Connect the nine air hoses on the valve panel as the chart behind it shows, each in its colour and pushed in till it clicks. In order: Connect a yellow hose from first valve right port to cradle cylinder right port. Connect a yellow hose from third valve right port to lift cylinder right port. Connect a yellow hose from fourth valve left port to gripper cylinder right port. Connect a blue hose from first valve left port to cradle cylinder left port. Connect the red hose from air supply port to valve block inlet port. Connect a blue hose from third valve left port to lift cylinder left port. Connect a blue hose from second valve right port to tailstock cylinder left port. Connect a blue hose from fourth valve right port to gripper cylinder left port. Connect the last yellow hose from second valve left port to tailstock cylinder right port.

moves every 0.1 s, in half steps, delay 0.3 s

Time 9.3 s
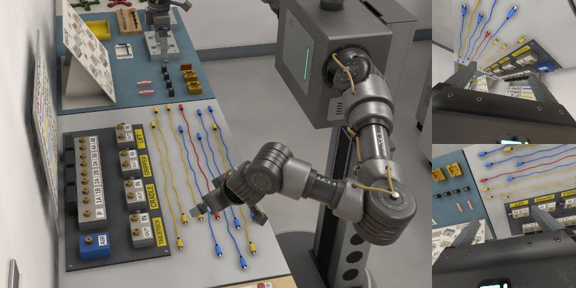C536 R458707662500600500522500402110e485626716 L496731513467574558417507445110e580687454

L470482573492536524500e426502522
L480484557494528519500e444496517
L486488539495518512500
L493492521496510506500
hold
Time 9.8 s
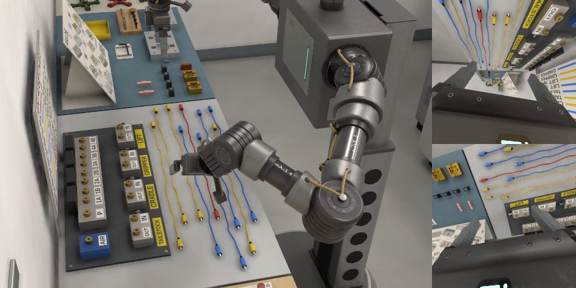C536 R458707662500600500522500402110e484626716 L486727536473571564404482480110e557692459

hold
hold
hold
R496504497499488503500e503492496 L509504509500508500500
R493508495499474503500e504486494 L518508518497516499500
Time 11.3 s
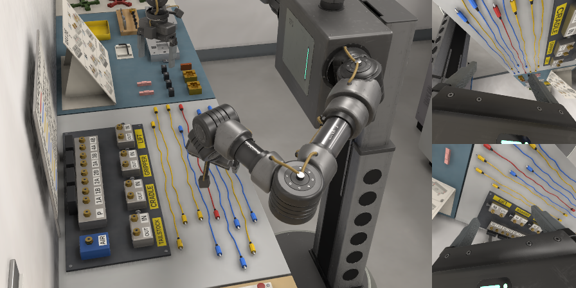C536 R454715653494599488589500455110e482630715 L502734553513578561412481543110e536684467

R531528469487422500460 L535522512495550498460e444464540
R535528471487422497460 L530522507496550500460e445462541
R540528477487422497460 L526522503496552500460e444456548
R546530484489420496460 L522524500494552501460e443460556
R548530494488422495460 L517524498494550501460e442456558
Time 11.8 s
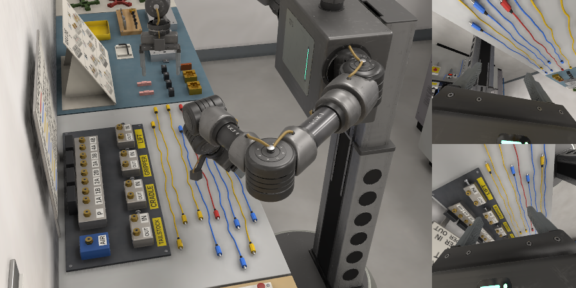C536 R459721645503598478599500513087e479634715 L510739556535580549434484574084e526677473

R549528500489420492470 L512522496494550501473e444458566
R549530509491422491500 L507522492496550500500e447454567
R549534518493420490500 L504522491496550500500e449462568
R547534526493420490500 L498522487496552500500e451468576
R542534535495420489500 L494524487496552502500e454466582
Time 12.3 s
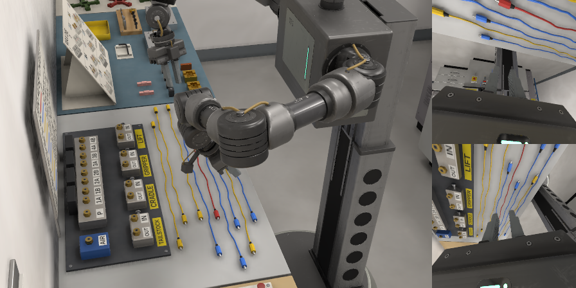C536 R470728642523595478571500571021e476638713 L514745556551582527471487595021e513667487

R536534545496422488500e479522468 L488522486496552502500e462470584
R528534551498422487500e478526466 L483522484496550500500e463478582
R521538559500420487500e478536464 L480524483496550500500
R512538563503420487500e478524453 L474524484496550500500
R501540564504422489500 L470524481496550500500
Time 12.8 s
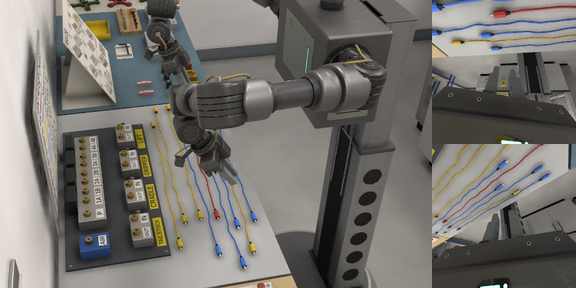C536 R480738651542591497506500600021e472643705 L513751552557582498517491598021e500658509

R490540568506420490500 L464524482496552500500
R479540569506420490500 L460524482494550501500
R465540569509420491500 L456526484494550501500
R455544565509420491500 L452526484494550501500
R443546560510420493500 L448526486496552500500
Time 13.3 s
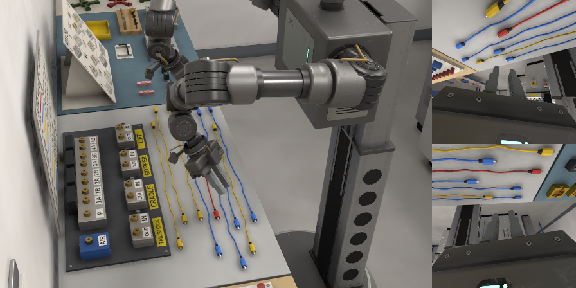C536 R480747667542586529443500582021e467647692 L505757548551582472556494583021e493658528

R430548553511420495500 L442526487494552501500
R423548543510422497500e492528435 L441526489495552503500
R419546534511424499500e494534438 L440526492495548503500
R422542524509432500500e494540458 L444524495495542503500
R429538511508442503500e495546476 L451520496494536501500
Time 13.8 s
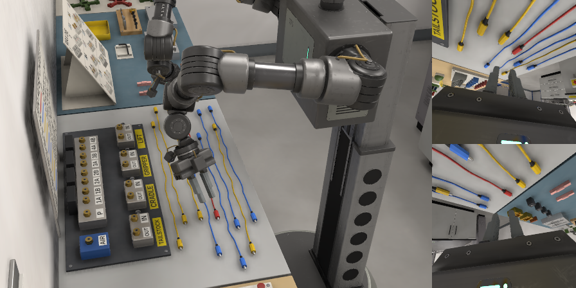C536 R466758681519580556405501531021e464654676 L492763545534580450585497553021e491661546

R440534506505452502500e495542491 L456516497496532502500
R451526500505462502500e497534490 L466512499496524502500
R462520499504472503500e498526496 L473510500496518502500
R480512496502484504500 L487506500498510501500
R492504497
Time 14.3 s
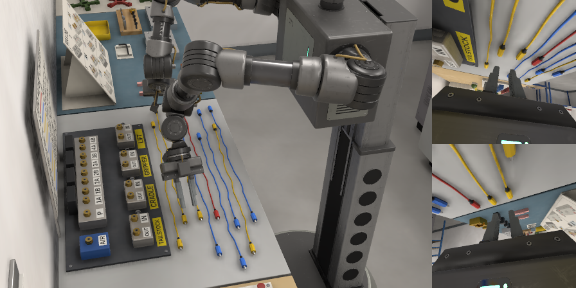C536 R451766685493577564401501488021e463661671 L481767544518578440596499528021e491664556

R499500498500498500500
hold
hold
hold
R502514499 L500514500e496522488
R502528499 L502528499e496542484
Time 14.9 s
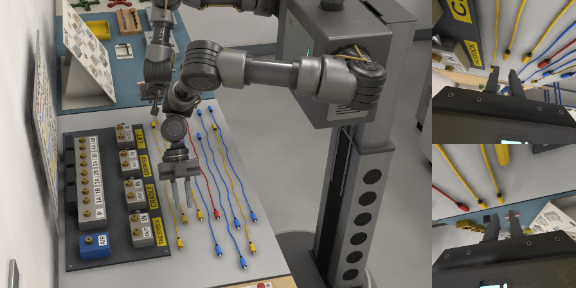C536 R448768684486575564402500479021e463665670 L479768544514578438598500522021e492665559

R502540499 L502542499e500552487
R500538500 L499542498e501542502
R503534501 L500534500
R501524502498502501500 L501522502
R502516499 L500514500
R500508500 L500512500
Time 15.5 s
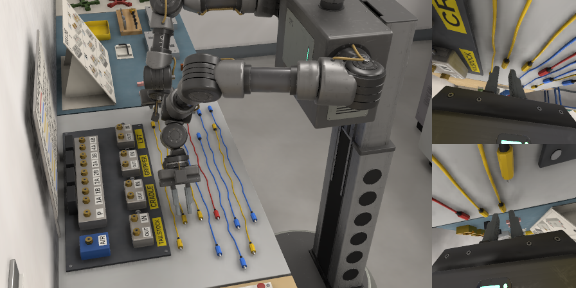C536 R448775684486575564402500479021e462670668 L479775544514578439598499522021e491673557

hold
R500502500
hold
R500500500500500500479 L500500500501500502479
hold
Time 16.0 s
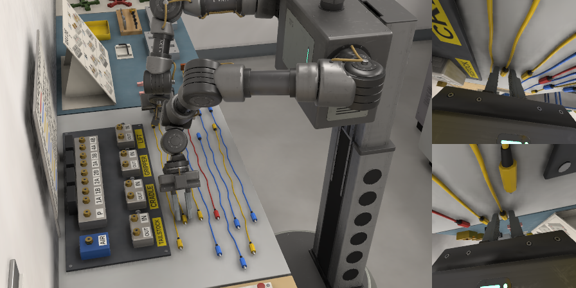C536 R448778684486576564402500479021e462673668 L479779544514577438598500522021e492677558

hold
hold
hold
hold
hold
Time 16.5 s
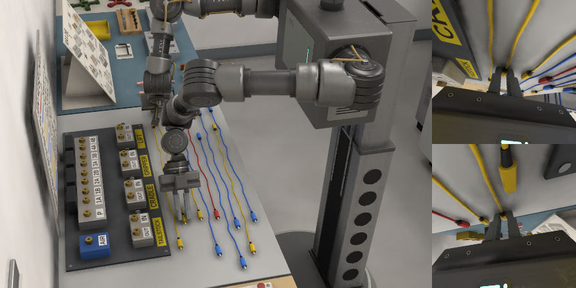C536 R448779684486576564402500479013e462673668 L479779544514578439598500522013e492677557

hold
R501476493 L499478503
R503448483498500501500 L496456509
R502418463489502501500 L487428513509498504500
R502404450480504501500 L481414516515496508500
R497398437471508501500 L470406515527492513500
R496404430464510500500 L465412515532490515500
